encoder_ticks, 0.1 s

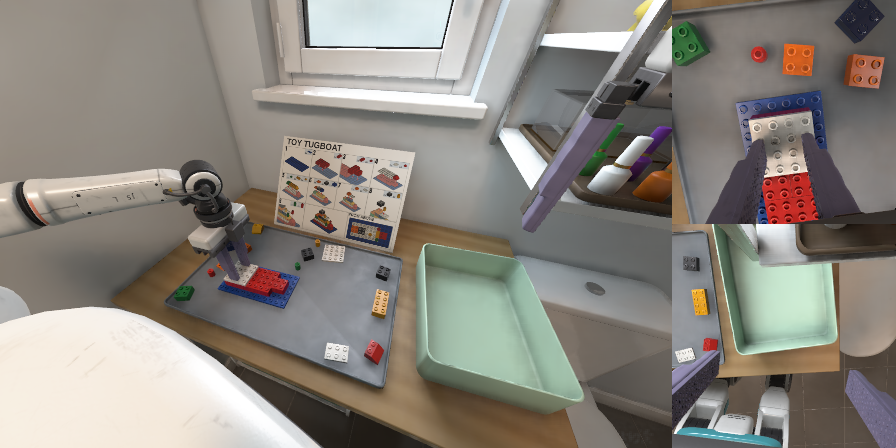R joints 135 25 -106 86 -50 98 -122, 423 -115 359, 0 0 -100, 0 -100 0, 128. L joints 105 94 -115 117 -95 82 -52, 327 451 53, 0 1 -100, 97 26 1, 37. Torso joints 376. Base. Head 31 40. Camera 139 41 515, 66 40 -64, 52 -85 0
3589,2332,841,3027,1480,3162,661,128,3248,3119,744,3380,962,2985,1462,37,376,0,0,2048,2406,2504

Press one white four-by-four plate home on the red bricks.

3586,2321,841,3011,1481,3167,657,128,3231,3112,721,3368,953,2949,1459,37,374,0,0,2048,2406,2504
